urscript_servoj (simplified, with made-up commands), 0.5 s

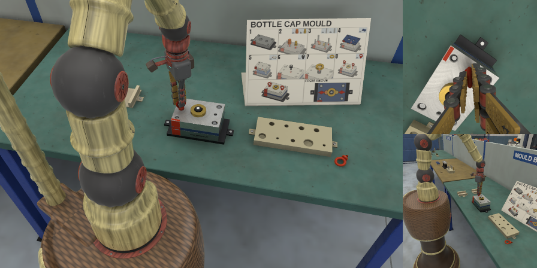R joints -23 5 34 106 1 34 51, 461 187 984, 0 1 -100, 49 87 1, 7. Torso joints 277. Base. Camera -203 -402 1807, 53 40 -75, 59 -81 -2
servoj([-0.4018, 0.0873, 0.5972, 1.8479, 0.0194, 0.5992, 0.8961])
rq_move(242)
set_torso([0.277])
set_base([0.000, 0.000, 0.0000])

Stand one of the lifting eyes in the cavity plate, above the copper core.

servoj([-0.4043, 0.0951, 0.5959, 1.8394, 0.0031, 0.6094, 2.0043])
rq_move(255)
set_base([0.000, 0.000, -0.0001])
